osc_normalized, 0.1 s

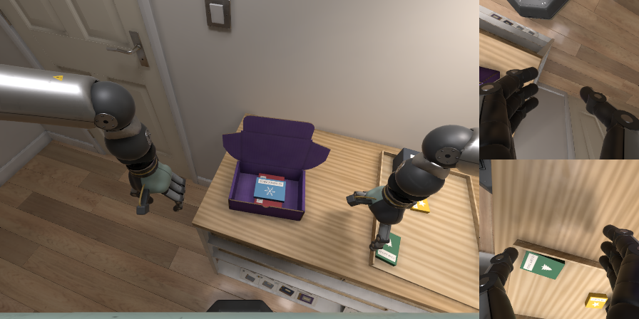R 379 -350 890, 1 0 -100, 100 0 1, 112, tips 0 -66 145, 23 64 147, 0 64 147, -23 64 147. L 415 200 955, 0 -1 -100, 0 100 -1, 56, tips 0 38 145, 23 -36 147, 0 -36 147, -23 -36 147. Base. Head 0 53. Camera 129 -1 1507, 60 0 -80, 0 -100 0

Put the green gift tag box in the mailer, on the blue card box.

[-0.053, -0.092, -0.021, -0.010, 0.001, -0.141, -0.80, 0.000, 0.000, 0.000, 0.000, 0.000, 0.000, 0.000, 0.000, 0.000, 0.000, 0.000, 0.000, 0.000, -0.002, 0.001, 0.000, 0.000, 0.000, 0.11, 0.000, 0.000, 0.000, 0.000, 0.000, 0.000, 0.000, 0.000, 0.000, 0.000, 0.000, 0.000, 0.000, 0.000, 0.000, 0.000, 0.000]
